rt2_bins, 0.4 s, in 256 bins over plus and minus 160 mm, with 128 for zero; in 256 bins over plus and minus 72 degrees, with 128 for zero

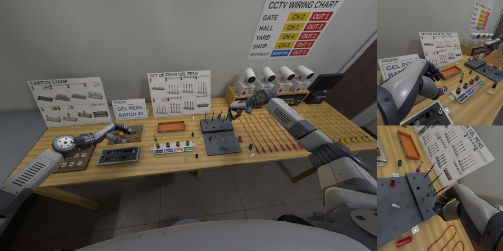R 632 -339 116, 1 -1 -100, 79 61 0, 1, tips 15 39 124, 24 56 125, 6 54 125, -10 41 62, -21 40 55. L 532 241 154, 3 -73 -68, -92 25 -30, 24, tips 15 -27 124, 21 -66 126, 4 -66 126, -12 -67 122, -27 -69 109. Base. Head -7 49. Camera 128 -9 656, 66 -8 -75, -12 -99 0

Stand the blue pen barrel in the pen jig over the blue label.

0 111 146 169 128 128 128 255 128 128 128 128 128 128 128 128 128 128 128 128 128 128 128 128 128 128 128 128 128 191 128 128 128 128 128 128 128 128 128 128 128 128 128 128 128 128 128 128 128 128
